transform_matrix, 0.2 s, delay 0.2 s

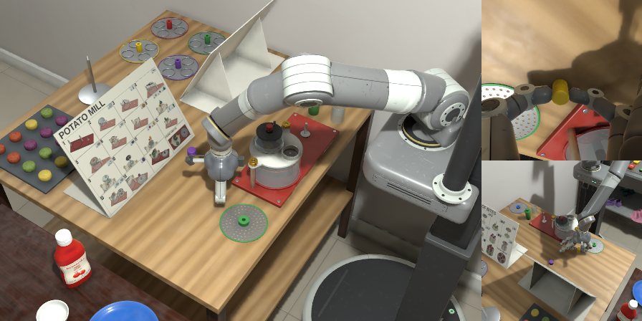R 544 231 19, 3 -4 -100, 51 -86 5, 20, tips 0 -24 158, 30 116 164, 0 18 160, -30 117 164. Camera -149 1188 1373, 38 -58 -72, -84 -55 0
matrix: 0.860 0.509 0.029 0.544 0.510 -0.859 -0.044 0.231 0.003 0.053 -0.999 0.019; gripper: 0.020; thumb: 0.000 -0.024 0.158; index: 0.030 0.116 0.164; middle: 0.000 0.018 0.160; ring: -0.030 0.117 0.164

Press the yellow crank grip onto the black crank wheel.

matrix: 0.860 0.509 0.029 0.545 0.510 -0.859 -0.044 0.231 0.003 0.053 -0.999 0.038; gripper: 0.005; thumb: 0.000 -0.022 0.157; index: 0.030 0.113 0.167; middle: 0.000 0.015 0.159; ring: -0.030 0.113 0.166
